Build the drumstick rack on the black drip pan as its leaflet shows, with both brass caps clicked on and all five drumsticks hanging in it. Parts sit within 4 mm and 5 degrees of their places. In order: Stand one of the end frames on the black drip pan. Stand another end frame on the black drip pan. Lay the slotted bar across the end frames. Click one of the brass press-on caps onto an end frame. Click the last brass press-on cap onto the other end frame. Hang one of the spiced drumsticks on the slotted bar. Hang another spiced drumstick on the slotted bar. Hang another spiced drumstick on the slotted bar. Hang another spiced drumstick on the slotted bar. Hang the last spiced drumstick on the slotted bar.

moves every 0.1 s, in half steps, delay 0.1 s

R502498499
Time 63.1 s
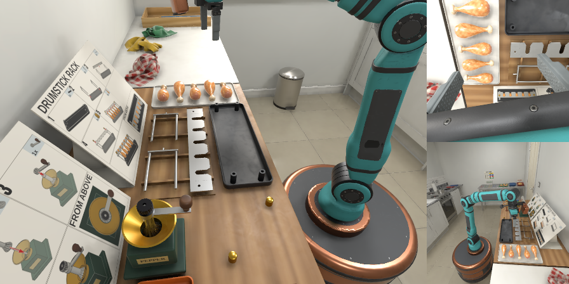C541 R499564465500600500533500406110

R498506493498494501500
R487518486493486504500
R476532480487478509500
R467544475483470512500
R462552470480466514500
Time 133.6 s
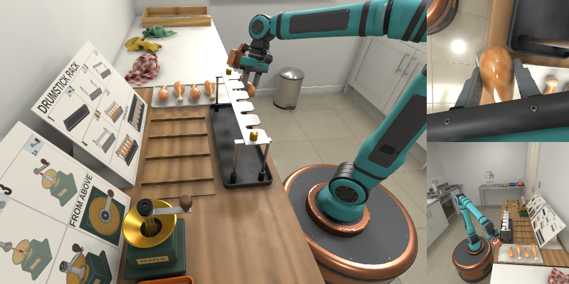C541 R540620468480595478420471448044

R547494466525476533500
R540494464523476532500
R531492464523476530500
R524492463523476530500
R518492461523476530500
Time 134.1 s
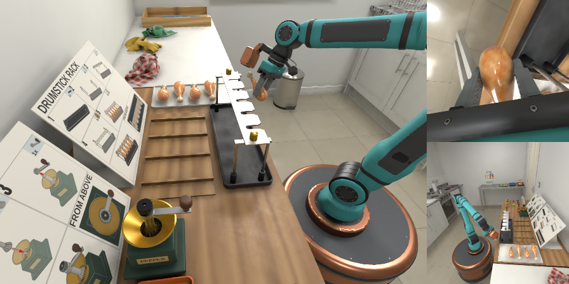C541 R548619460460591489439465429044

R512494460523476530500
R506492460523476532500
R497492460525476533500
R490492458523476532500
R484492457523476530500
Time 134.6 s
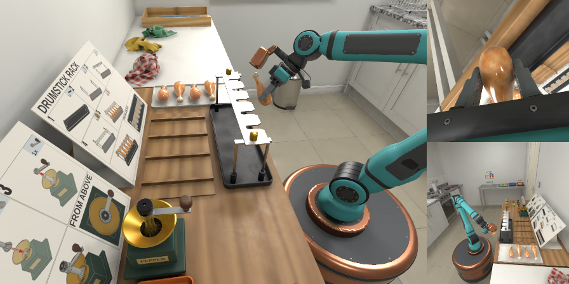C541 R548618452442582496460467415044

R478490455523476532500
R474490455523476532500
R472490454523476532500
R470490454523476532500
R470490454523474532500
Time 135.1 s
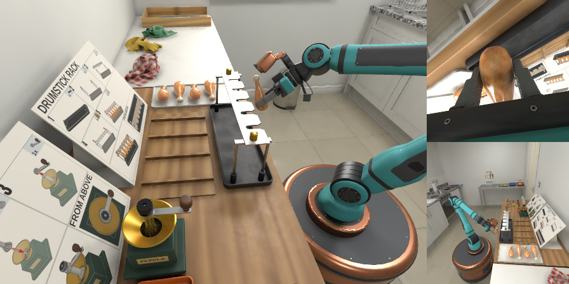C541 R543617442425567497483477404044

R470490454523474532500
R470492454523474530500
R471490452523476530500
R472490456520478530500
R465492465515484522500
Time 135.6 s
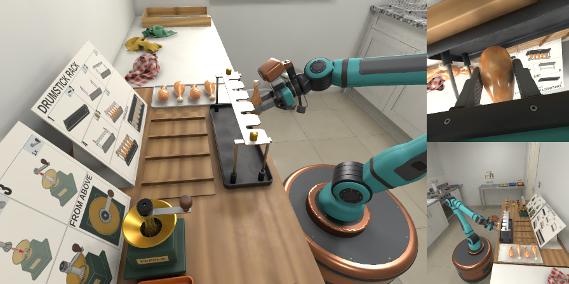C541 R536615430412547491507495400044

R460496478509488515500
R468498488
R483498496
hold
hold
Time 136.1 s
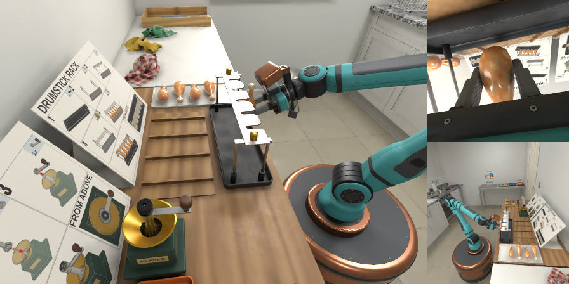C541 R530614427410541489513500401044

hold
hold
hold
R499498504
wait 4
R484496498
R466496496
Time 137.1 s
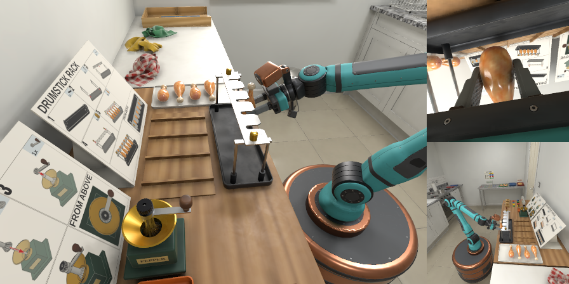C541 R530614427410541488513500401044

R450496496
R450498496502498500500
R456496495
R464498495
R472500497500500500500
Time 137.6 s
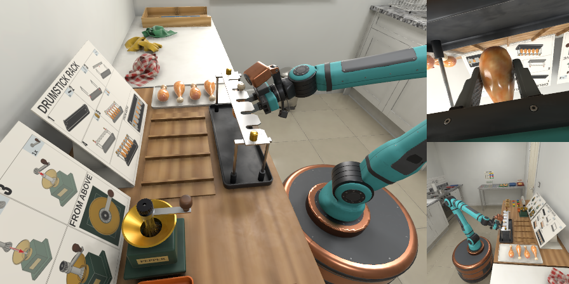C541 R521614426410542488513501401044

R480504499
R490504500
hold
hold
hold
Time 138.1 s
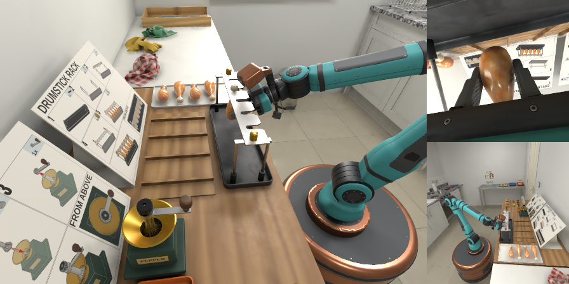C541 R517615426410542488513501401044

R502500500500500500510
hold
hold
hold
R512496503
R532494504
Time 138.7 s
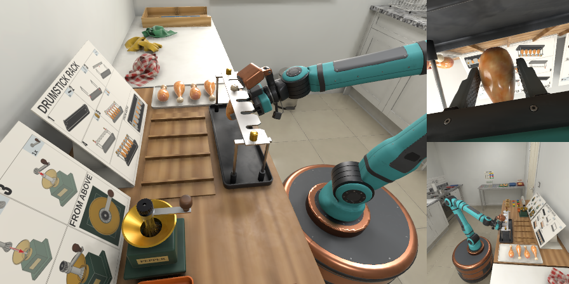C541 R517615426410542488513501401054

R554492507
R572490507
R572492509
R562494507
R540496506
